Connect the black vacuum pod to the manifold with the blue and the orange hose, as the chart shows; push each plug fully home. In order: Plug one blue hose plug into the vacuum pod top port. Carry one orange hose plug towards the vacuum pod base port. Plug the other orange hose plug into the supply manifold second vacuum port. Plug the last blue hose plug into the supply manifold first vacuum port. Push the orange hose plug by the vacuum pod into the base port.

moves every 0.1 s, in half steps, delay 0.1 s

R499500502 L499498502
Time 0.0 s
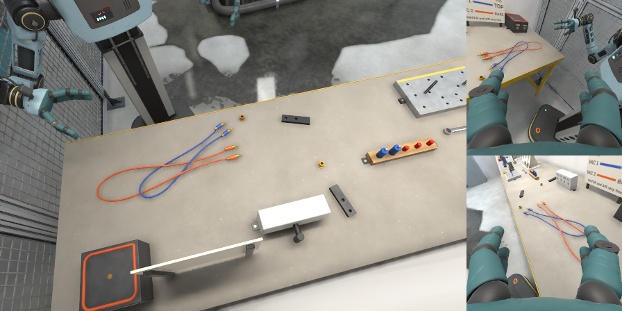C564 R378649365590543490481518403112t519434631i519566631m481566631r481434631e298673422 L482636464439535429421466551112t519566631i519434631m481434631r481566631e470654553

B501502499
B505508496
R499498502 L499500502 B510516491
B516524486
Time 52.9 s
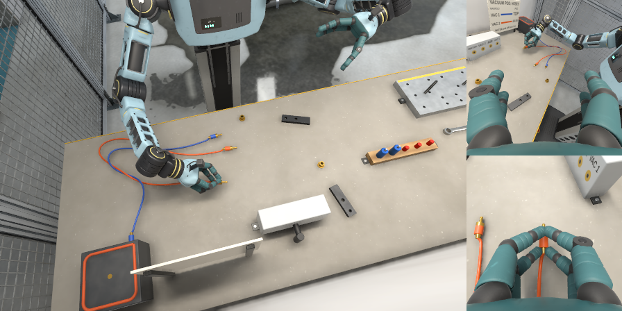C564 R476689325571570499500499400000t519496630i519506630m481508631r481490631e406660394 L573636411417535456445466576112t519566631i519434631m481434631r481566631e594654498

R415390545501532498500
R405396551501534498500
R402400552501534498500
R407406550502532501500e415470557
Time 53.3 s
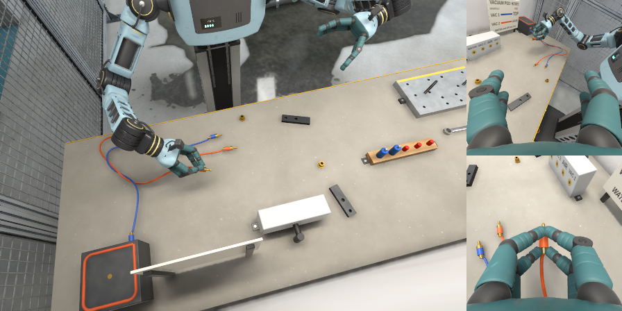C564 R464672331570570486482499402000t519496630i519506630m481508631r481490631e393658402 L573636411417535456445466576112t519566631i519434631m481434631r481566631e594654498

R416412548502528501500e427468552
R426426540502524501500
R439438533502520501500
R458458523
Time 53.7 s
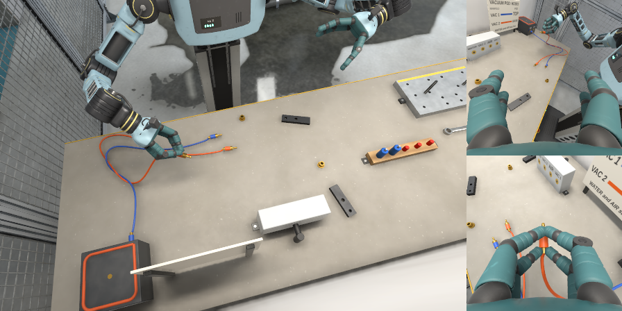C564 R451660337567570476467499406000t519496630i519506630m481508631r481490631e380654410 L573636411417535456445466576112t519566631i519434631m481434631r481566631e594654498

R476476515501508498500
hold
hold
R498498504500500500500
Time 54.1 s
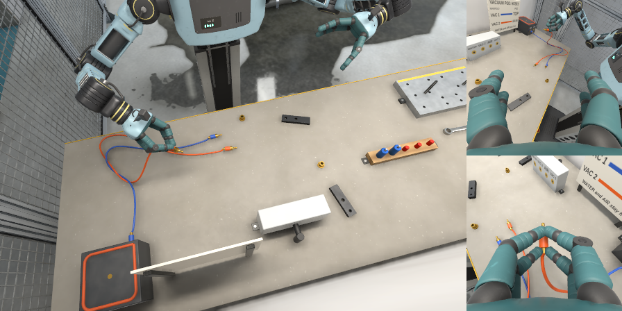C564 R447656339566570473462499407000t519496630i519506630m481508631r481490631e376651413 L573636411417535456445466576112t519566631i519434631m481434631r481566631e594654498

hold
R496498503
R480498496500506500500
R459498492500514500500
R429498485498524499500
R407498480498530499500
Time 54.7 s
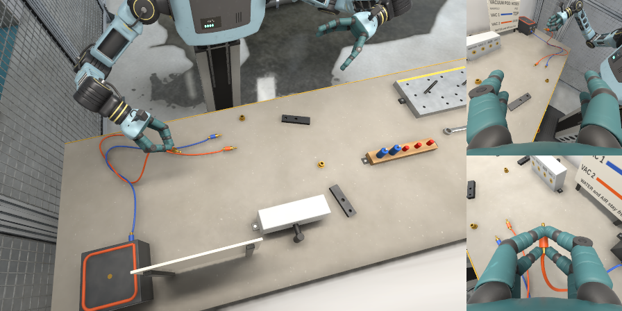C564 R445655339566570471460499408000t519496630i519506630m481508631r481490631e375651414 L573637411417535456445466576112t519566631i519434631m481434631r481566631e594654498

R390502473498536499500e479502543
R381504468498540499500e486508540
R378512462498542499500
R380518454498544499500
